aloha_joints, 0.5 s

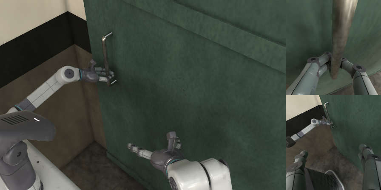R joints 33 42 -5 139 -98 85 -76, 362 -96 1262, 41 73 -55, 78 -59 -19, 126, tips 0 -75 146, 12 74 147, -12 74 147. L joints 13 44 -1 80 -94 37 -138, 675 430 1021, 86 -31 -40, -34 -94 0, 0, tips 0 9 145, 12 5 142, -12 1 144. Torso joints 340. Camera -39 -384 2014, 52 44 -73, 65 -76 0
[0.224, 0.773, -0.016, 1.401, -1.635, 0.639, -2.401, 0.00, 0.000, 0.009, 0.145, 0.012, 0.005, 0.142, -0.012, 0.001, 0.144, 0.575, 0.732, -0.089, 2.431, -1.715, 1.481, -1.324, 1.00, 0.000, -0.075, 0.146, 0.012, 0.074, 0.147, -0.012, 0.074, 0.147, 0.340]

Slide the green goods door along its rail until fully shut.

[0.209, 0.789, -0.014, 1.429, -1.647, 0.634, -2.373, 0.00, 0.000, 0.013, 0.145, 0.012, 0.001, 0.142, -0.012, -0.003, 0.144, 0.558, 0.737, -0.071, 2.436, -1.708, 1.479, -1.330, 1.00, 0.000, -0.075, 0.146, 0.012, 0.074, 0.147, -0.012, 0.074, 0.147, 0.340]
